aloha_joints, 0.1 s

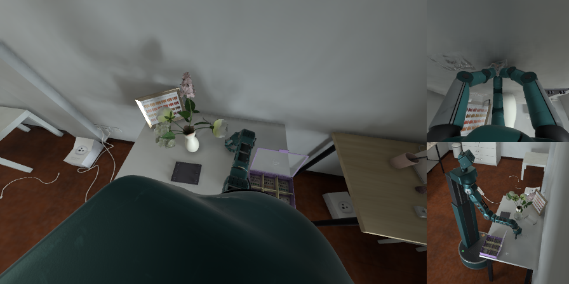R joints -21 23 70 9 -60 -151, 503 245 23, -21 40 -89, -97 -1 23, 5, tips 0 -12 152, 10 6 151, -8 5 151. Torso joints 679. Base. Head 38 58. Camera 84 43 809, 42 33 -85, 62 -79 0
[-0.360, 0.409, 1.223, 0.151, -1.056, -2.634, 0.04, 0.000, -0.012, 0.152, 0.010, 0.006, 0.151, -0.008, 0.005, 0.151, 0.679, 0.000, 0.000, 0.000, 0.665, 1.013]

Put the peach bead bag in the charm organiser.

[-0.350, 0.407, 1.286, 0.152, -1.118, -2.634, 0.00, 0.000, -0.009, 0.150, 0.005, 0.003, 0.149, -0.005, 0.003, 0.149, 0.679, 0.000, 0.000, 0.000, 0.664, 1.013]
